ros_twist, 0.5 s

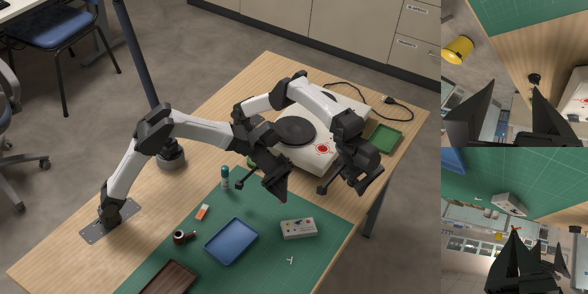R 434 79 86, 80 14 -58, -42 83 -38, 3. L 553 266 88, 22 44 -87, -94 34 -6, 75. Camera 966 -694 1212, -51 50 -70, 71 71 -2

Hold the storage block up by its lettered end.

right_twist: {linear: {x: -0.056, y: -0.032, z: 0.060}, angular: {x: -0.65, y: -0.66, z: 0.43}}
right_gripper: {position: 0.000}
left_twist: {linear: {x: -0.034, y: -0.164, z: 0.003}, angular: {x: 0.00, y: 0.00, z: -0.33}}
left_gripper: {position: 0.075}
